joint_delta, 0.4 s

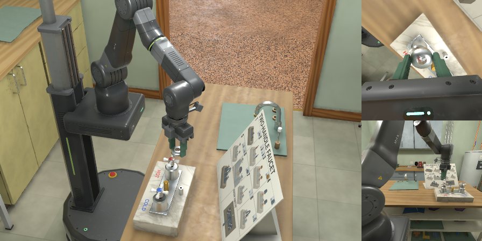R joints 37 38 77 0 66 88, 442 -375 176, -1 0 -100, 81 -59 -1, 45. Torso joints 503. Base. Camera 710 -1483 1171, -18 77 -61, 98 22 0

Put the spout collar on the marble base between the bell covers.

R576571423495502426490 B500500500
